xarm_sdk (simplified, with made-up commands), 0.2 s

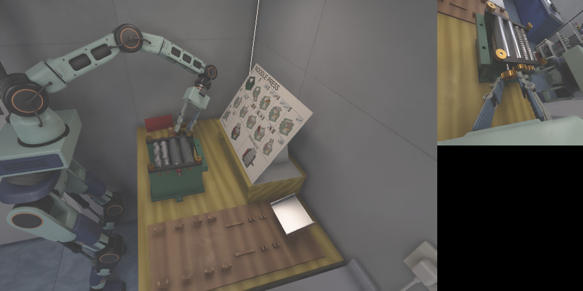R 502 36 139, -52 -58 -62, -77 0 64, 37. Base. Camera 403 -780 700, 24 75 -62, 96 -28 4
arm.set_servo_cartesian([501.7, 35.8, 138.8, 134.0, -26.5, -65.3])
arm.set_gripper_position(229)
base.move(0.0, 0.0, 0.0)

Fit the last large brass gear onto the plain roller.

arm.set_servo_cartesian([501.1, 30.4, 137.8, 134.0, -26.5, -65.3])
arm.set_gripper_position(158)
base.move(0.0, -0.1, 0.0)
